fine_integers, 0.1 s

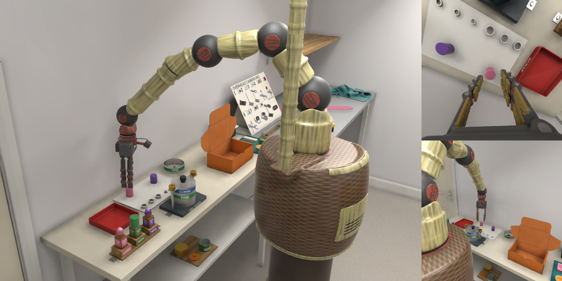R 591 411 83, 0 5 -100, -72 69 3, 46. Base. Camera -751 1131 913, 69 -60 -40, -65 -76 1
59114,41052,8250,-12207,28719,723,4602,0,0,0

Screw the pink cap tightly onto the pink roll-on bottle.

59585,40782,7083,-12751,28617,64,4602,1,-6,0
